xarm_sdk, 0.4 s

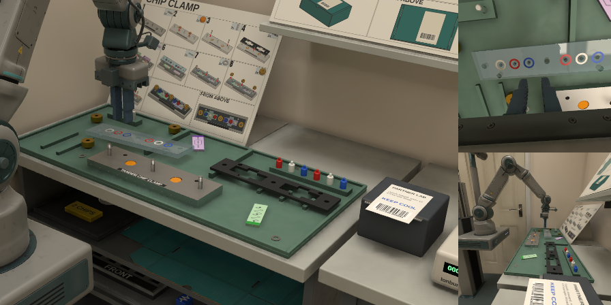R 539 123 80, 0 0 -100, -5 -100 0, 20. Camera -497 -769 620, 78 47 -42, 53 -85 4
arm.set_servo_cartesian([538.6, 122.6, 80.0, 179.9, -0.2, -2.9])
arm.set_gripper_position(151)

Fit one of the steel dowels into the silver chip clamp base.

arm.set_servo_cartesian([604.7, 194.2, 79.4, 179.8, -0.5, -2.6])
